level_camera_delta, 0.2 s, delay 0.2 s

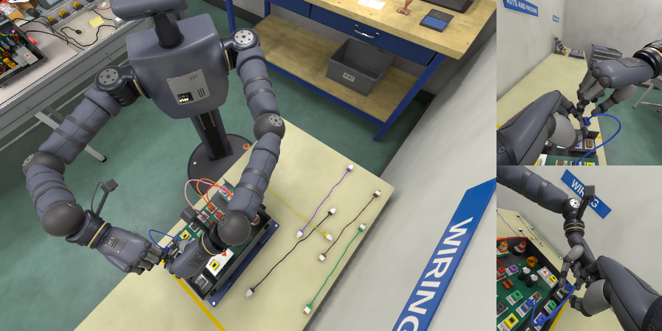R -277 601 51, 28 95 -15, 86 -32 -39, 12, tips 15 27 124, 15 65 125, 7 43 75, -10 40 66, -22 39 60. L -257 625 54, -69 67 27, 39 3 92, 5, tips 15 -32 124, 16 -58 125, 7 -45 62, -10 -43 56, -22 -41 51. Base. Camera 862, -7 90 43, 100 8 0

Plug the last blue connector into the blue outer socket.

R506504510500500500491t500506500i501493500m500500500r500500500l500500500 L500500500500500500495t501489497i502509497m500500500r500500500l500500500 B500500500
